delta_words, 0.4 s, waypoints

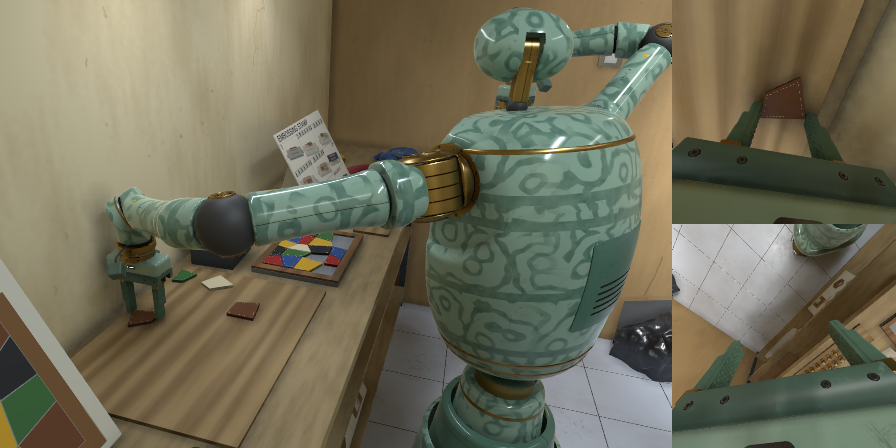R 477 274 1291, 0 100 0, -77 0 -64, 110. L -356 561 822, 0 100 0, -96 0 28, 55. Base. Camera 585, 2 40 92, 100 -4 0

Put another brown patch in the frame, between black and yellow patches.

R right 0 L up 11 away 1 tipaway 0 close 6
